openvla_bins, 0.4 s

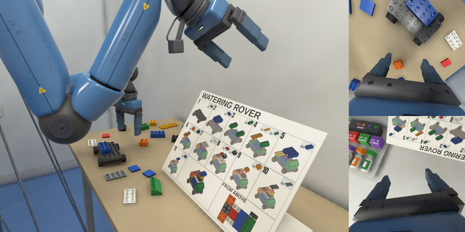R 144 -136 538, 77 51 37, -51 16 85, 94. L -175 52 980, -3 95 32, -82 -21 54, 80. Base. Camera 449, 3 -95 -32

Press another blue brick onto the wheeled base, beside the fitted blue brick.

128 128 128 128 128 128 255 184 109 190 131 37 96 216 128 128 128
